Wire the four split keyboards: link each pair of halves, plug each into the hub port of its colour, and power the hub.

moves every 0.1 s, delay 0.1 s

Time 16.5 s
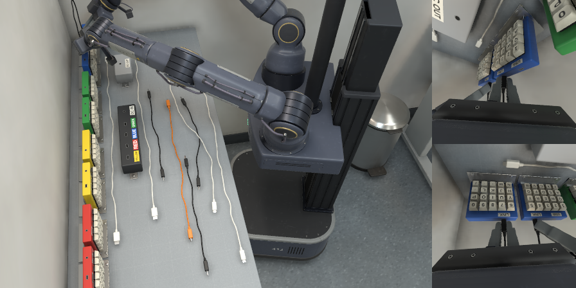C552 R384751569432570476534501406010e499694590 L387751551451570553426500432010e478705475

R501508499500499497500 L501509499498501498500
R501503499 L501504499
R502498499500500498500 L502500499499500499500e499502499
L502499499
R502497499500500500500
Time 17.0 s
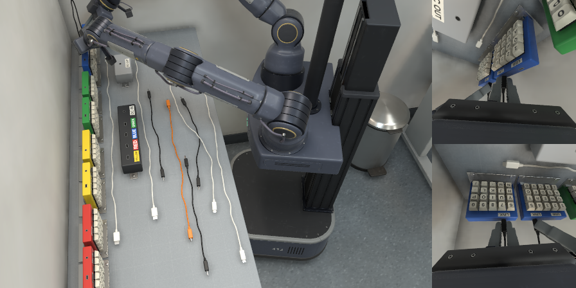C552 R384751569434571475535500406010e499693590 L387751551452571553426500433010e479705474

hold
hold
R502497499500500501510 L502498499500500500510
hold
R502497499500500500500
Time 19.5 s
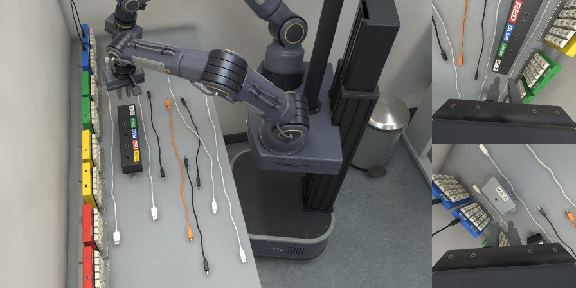C552 R423748535477597508590524464017e507677564 L432748485485597518409493460017e507674435

R530523470520481489500e490512466 L538523443485508492500
R529525471519482489500 L537525445486508493500
R528526472519483489500 L536527447486508493500
R526525474517483490500 L534526451487508493500
R519520481512487493500 L524520464491506495500
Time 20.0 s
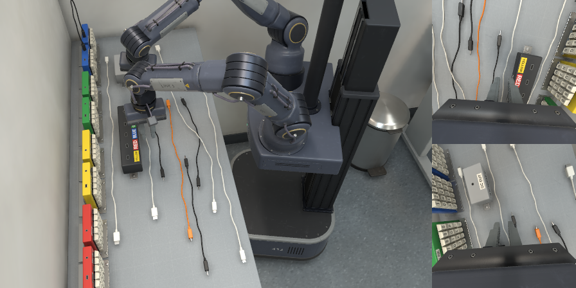C552 R439760519490592538599510504017e503683545 L452761454498600493403497475017e518670428

R513513489508492496500 L516513477494503497500
R506506496504497498500 L508505490
L503501498498500499500
hold
hold
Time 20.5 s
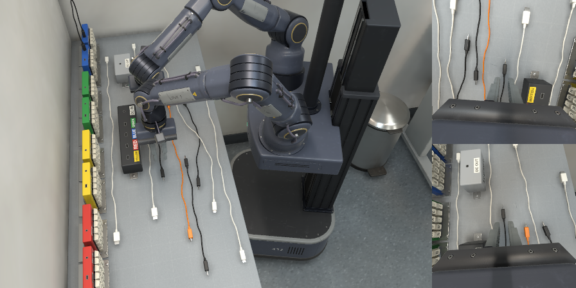C552 R445766513491586550598500518017e502688536 L459767443503599483402500481017e520669427

hold
hold
hold
R502500502 L500499502
hold
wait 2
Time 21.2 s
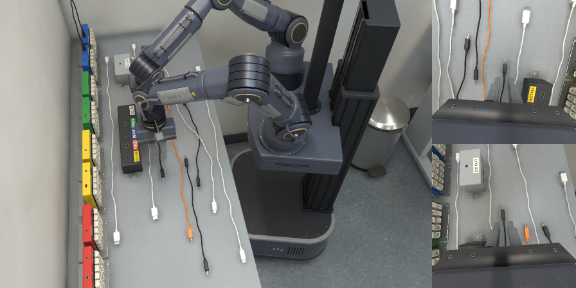C552 R445767513491587549598500518017e502687536 L459767443504598483402500481017e519670427

R499504505504499501500
R498510509508499502500
R497518514513499502500
R497522517516499503500
R497522516514499503500
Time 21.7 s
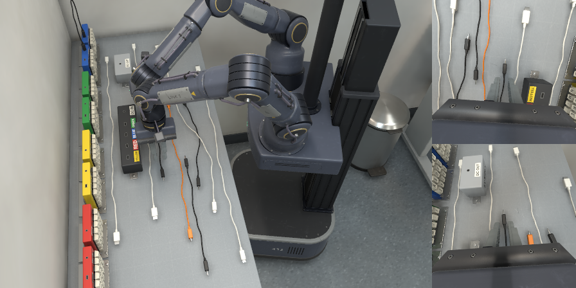C552 R443772517488579561598500519017e501691533 L459767443504598483402500481017e519670427

R498517512509499502500
R500511509
R501506505
R500502503
R500500501500500500500
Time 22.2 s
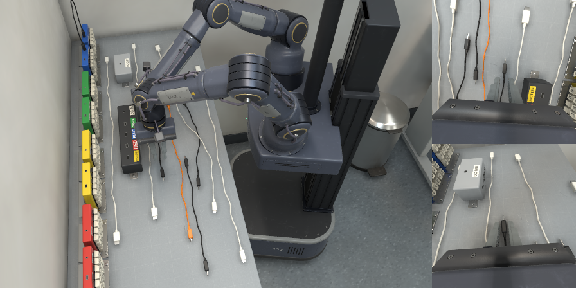C552 R443779522486571569598500520017e499696528 L459767443504598483402500481017e519670427

hold
R501500500500500500483
hold
hold
hold
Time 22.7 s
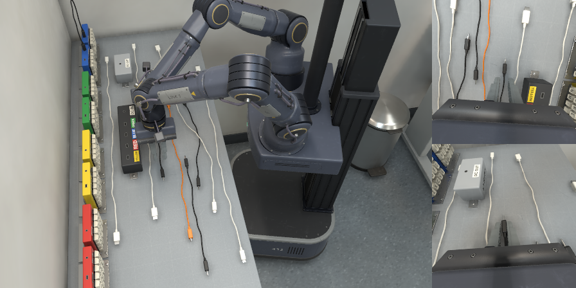C552 R442779522486571569598500520010e499697528 L459767443504598483402500481017e519670427

R502500501
hold
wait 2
R501498500496500499500 L501501500497500500500
R502496500490500498500 L501503499492500499500
R501492499483500497500 L501506499485500497500
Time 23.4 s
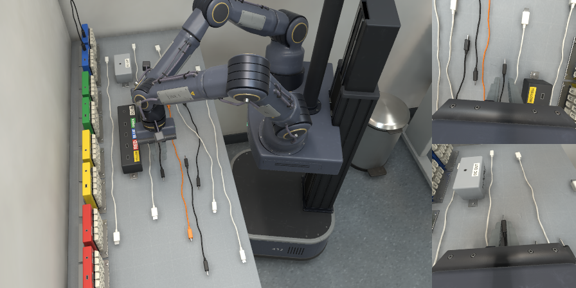C552 R442779522486573567598500520010e499696529 L459768443504598480402500481017e519670427

R501490498477500495500 L501509497480499496500
R501489497473500494500 L502511496476498495500
R502491496472500494500 L502511495475499495500
R502493495473500495500 L501511496477499496500
R502495495477500496500 L502511495480499496500
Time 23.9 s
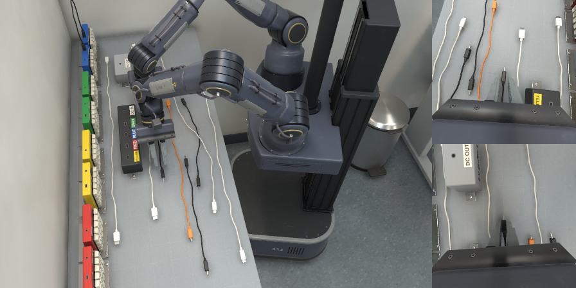C552 R443775520494596529598500521010e499686548 L459773441512583445402500479017e505675437

R502497497484500497500 L502511495486499497500
R502499499492500498500 L502511495493500499500
R501499499497500499500 L503509495497500500500
L503506496499500500483
hold
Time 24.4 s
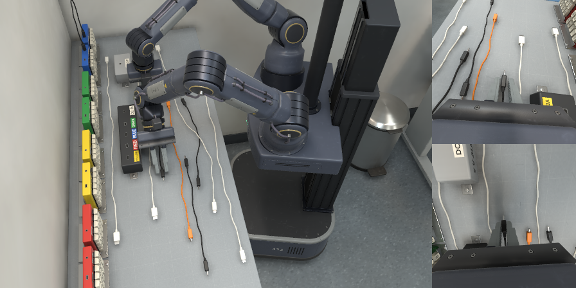C552 R443774518498600509598500521010e499685560 L460779438515571431402499478017e495682444

hold
R501499501
hold
hold
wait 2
R501493499498503501500 L500494501503499502500
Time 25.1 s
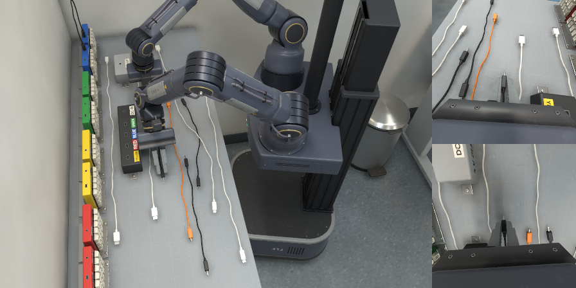C552 R443774518498600509598500521010e499685560 L460779438515571431402499478010e494682444

R500484496495506501500 L498486503507497505500
R497473493492510503500 L495475506512494509500
R494466493489513504500 L492468510517492512500
R491463493487515505500 L488462516520491513500
R488464494486516505500 L483460522520491514500
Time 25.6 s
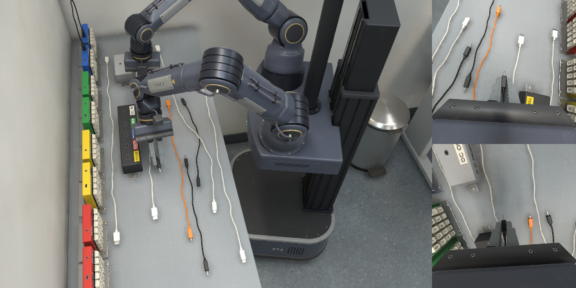C552 R441762515494600496600506504010e503681564 L457768441510585449406491468010e504675438

R484467495486517505500 L477460528520491515500
R480469496486517505500 L473459533521490515500
R478473496487517505500 L471463538521490515500
R475476496486517506500 L467467541521490515500e502500496
R474482495486517506500 L465475541521490515500
